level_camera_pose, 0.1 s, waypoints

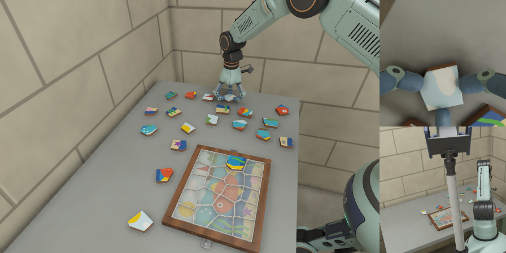R 137 570 864, 0 100 3, -19 3 -98, 42, tips 0 -31 133, 24 14 132, -24 14 132. Base. Camera 580, -3 64 77, 100 5 0
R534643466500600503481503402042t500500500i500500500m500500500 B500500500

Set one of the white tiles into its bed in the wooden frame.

R534640466500600503481503402027t500505497i494495497m507496496
